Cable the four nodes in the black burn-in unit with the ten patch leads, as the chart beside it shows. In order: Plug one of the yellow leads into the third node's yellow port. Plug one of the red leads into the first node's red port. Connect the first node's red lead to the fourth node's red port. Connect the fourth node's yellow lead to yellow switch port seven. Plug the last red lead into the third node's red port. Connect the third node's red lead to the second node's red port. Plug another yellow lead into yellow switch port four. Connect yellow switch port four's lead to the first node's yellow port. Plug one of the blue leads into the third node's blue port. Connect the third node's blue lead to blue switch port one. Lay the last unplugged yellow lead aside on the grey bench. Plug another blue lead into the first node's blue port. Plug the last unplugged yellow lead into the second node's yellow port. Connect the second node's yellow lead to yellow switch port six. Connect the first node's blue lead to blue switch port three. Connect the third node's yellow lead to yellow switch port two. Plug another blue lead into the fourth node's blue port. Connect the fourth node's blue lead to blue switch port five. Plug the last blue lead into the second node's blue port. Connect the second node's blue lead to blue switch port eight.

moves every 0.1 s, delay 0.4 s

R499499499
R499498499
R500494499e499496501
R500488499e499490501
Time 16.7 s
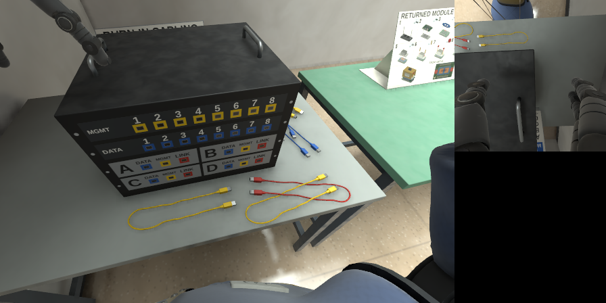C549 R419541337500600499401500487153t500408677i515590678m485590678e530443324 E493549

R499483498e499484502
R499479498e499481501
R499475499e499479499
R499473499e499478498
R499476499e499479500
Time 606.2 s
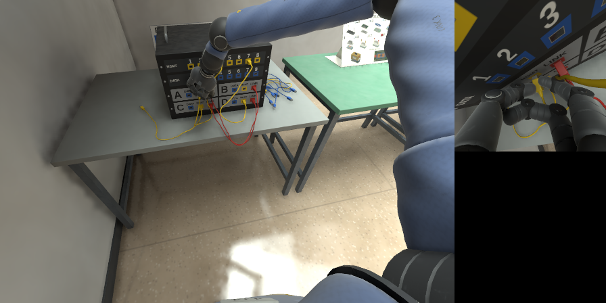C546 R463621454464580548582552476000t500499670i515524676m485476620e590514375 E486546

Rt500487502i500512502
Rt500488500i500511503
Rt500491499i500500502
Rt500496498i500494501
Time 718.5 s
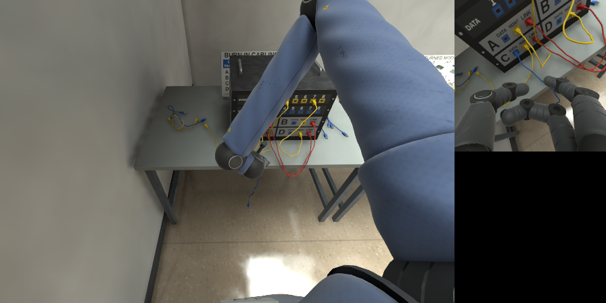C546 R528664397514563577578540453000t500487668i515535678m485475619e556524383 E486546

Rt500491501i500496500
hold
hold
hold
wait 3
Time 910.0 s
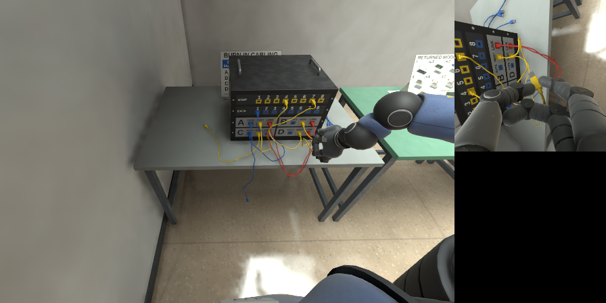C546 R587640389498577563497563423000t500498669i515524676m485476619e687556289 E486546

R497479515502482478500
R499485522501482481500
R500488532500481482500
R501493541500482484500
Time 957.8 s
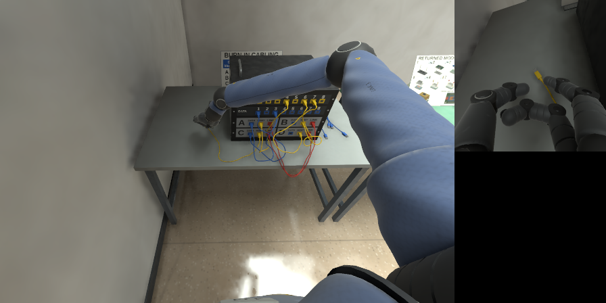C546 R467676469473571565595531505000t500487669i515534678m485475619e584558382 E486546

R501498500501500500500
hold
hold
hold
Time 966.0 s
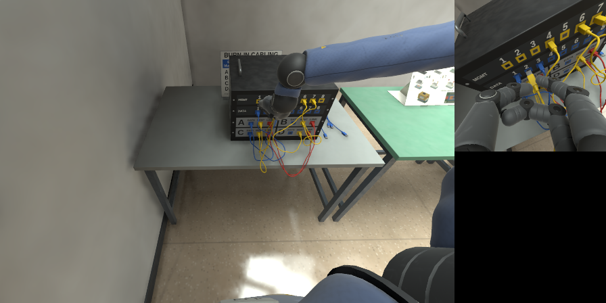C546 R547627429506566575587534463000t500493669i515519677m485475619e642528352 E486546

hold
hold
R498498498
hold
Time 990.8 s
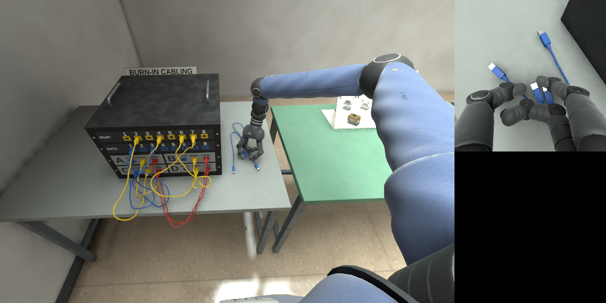C546 R526691419482591464414503551000t500482669i515520678m485475619e607563375 E486546

Ri500504501
hold
Ri500504500
Rt500504499i500504499
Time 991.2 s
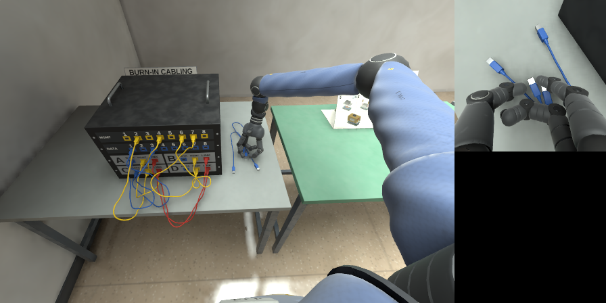C546 R526691422482591464414503551000t500482669i515520679m485475619e605563376 E486546

R499499499t500504500
Rt500503500i500502500
Ri500500501
Ri500498501
Ri500496501
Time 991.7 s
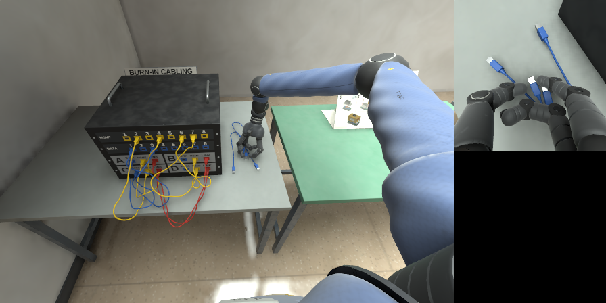C546 R526691422482591464414503551000t500483668i515522678m485475619e604563376 E486546

Ri500494501
Ri500494501
Ri500496500
Ri500499499
Ri500503498
Ri500508498
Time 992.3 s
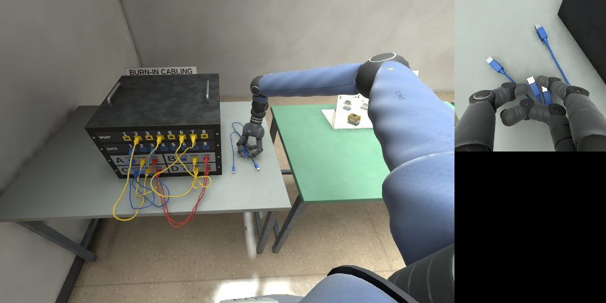C546 R526691422482591464414503551000t500485669i515521678m485475619e604563376 E486546

Ri500509498
Ri500503500
R499498502i500499501
R500498504i500497502
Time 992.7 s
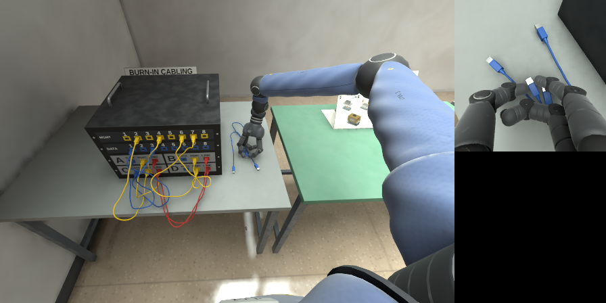C546 R526691422482591464414503551000t500485669i515517678m485475619e604563376 E486546

R500498505
R499499505
R499499505i500499500
R500498504e491499504
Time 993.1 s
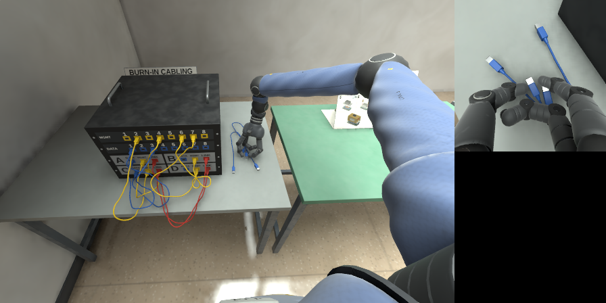C546 R526691422482591464414503551000t500485669i515523677m485475619e604563376 E486546

R500498503
hold
hold
R500499498
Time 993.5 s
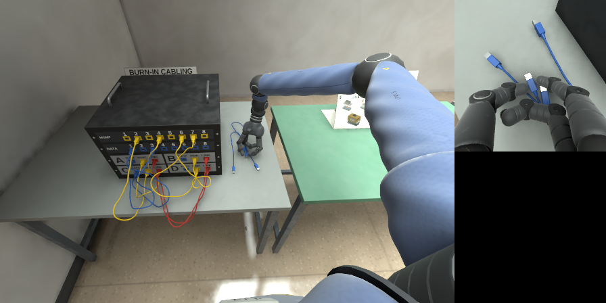C546 R526691425482591464414503551000t500485669i515520678m485475619e602563377 E486546

hold
hold
hold
Rt500518495i500482492
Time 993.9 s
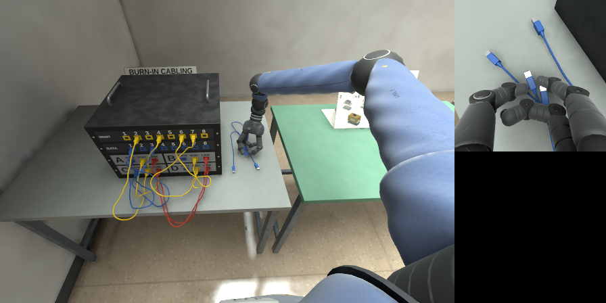C546 R526690426482591464414503551000t500485669i515520678m485475619e601561377 E486546

hold
Rt500517494i500482492
Rt500522489
hold
hold
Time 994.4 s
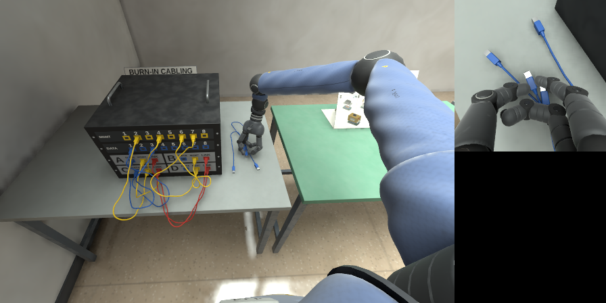C546 R526691426482591464414503551000t500491668i515516676m485475619e601561377 E486546

Rt500518489i500478491
hold
Ri500477490
hold
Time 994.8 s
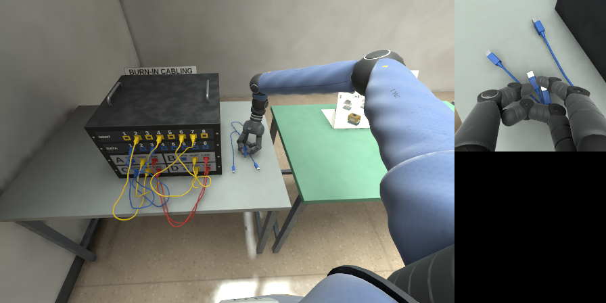C546 R526690426482592464414503551000t500495669i515520677m485475619e601561377 E486546

hold
R498497489
R498495479500501500500
R499494472500503500500
R501495469500504500500
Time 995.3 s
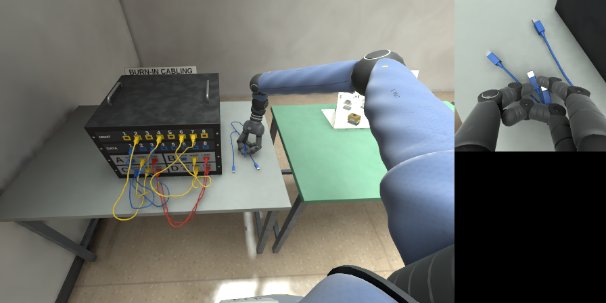C546 R526690426482592464414503551000t500495670i515520677m485475619e601561377 E486546

R502497467500505500500
R502499467500505500500e526504486
R502498468500505501500e526503486
R502498468499505501500e523504488
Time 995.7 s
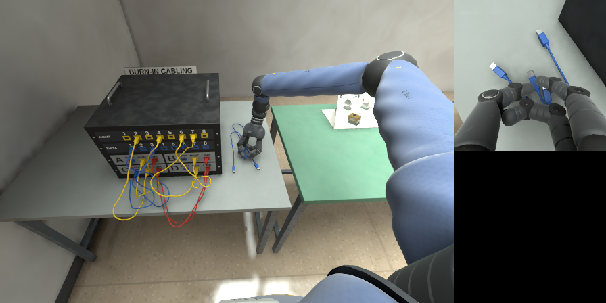C546 R526689417481592465416504554000t500496670i515520676m485475619e608561375 E486546

R503499467499506500500e523507487
R502499468500506500500e523507486
R501500474500504501500e519505487
R500501480499503501500e511505493
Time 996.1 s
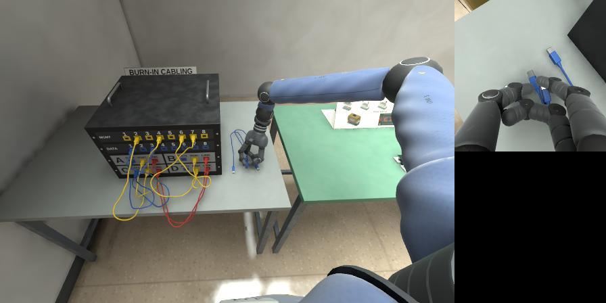C546 R527689404479592467420503560000t500496670i515519676m485475619e620563369 E486546

R500502485499503500500
R499502487500503500500
R500501491
hold
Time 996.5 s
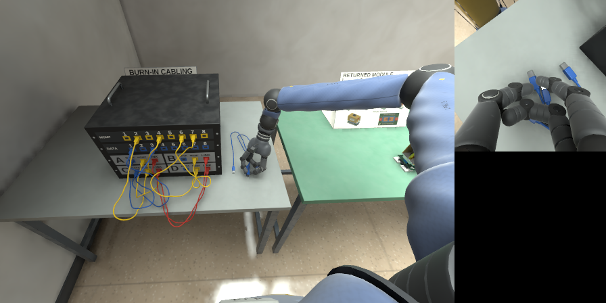C546 R528690392476592468424503565000t500496670i515519676m485475619e629565363 E486546

hold
hold
Rt500498501i500498498
Rt500486503i500511500
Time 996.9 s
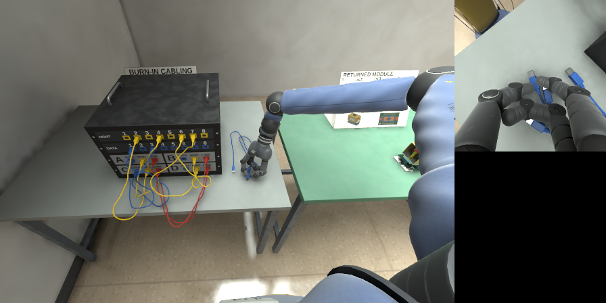C546 R528690388475592469427503568000t500496670i515520676m485475619e633565361 E486546

Rt500489500i500513501
R500500499t500489500i500516503
Rt500489499i500504502
Rt500488499i500495500
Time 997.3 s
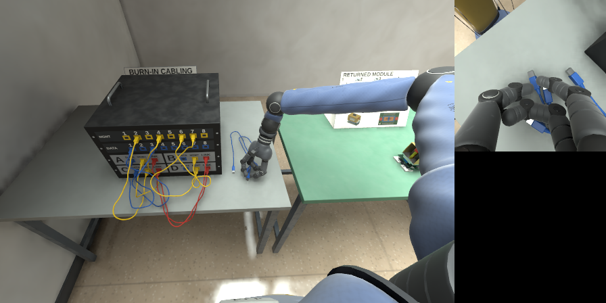C546 R528690388475592469426503568000t500495670i515520676m485475619e633565361 E486546

Rt500492500i500491499
Rt500498500i500492499
Rt500502499i500496500
Rt500503499i500498501
